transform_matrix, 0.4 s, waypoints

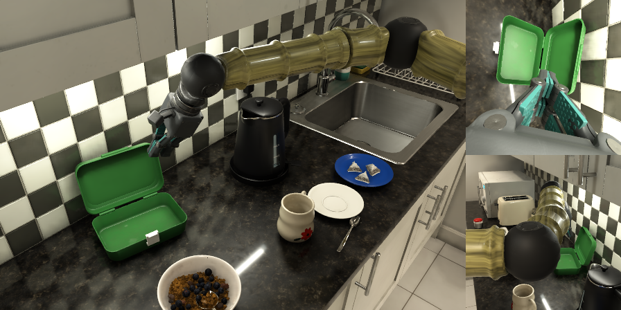R 851 -587 226, 46 -19 -87, 36 -85 38, 0. Camera 724 210 751, -4 -82 -56, -100 5 0
matrix: 0.813 0.356 0.460 0.851 0.484 -0.853 -0.195 -0.587 0.323 0.381 -0.866 0.226; gripper: 0.000

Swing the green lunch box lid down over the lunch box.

matrix: 0.814 0.356 0.460 0.884 0.486 -0.850 -0.202 -0.666 0.319 0.387 -0.865 0.223
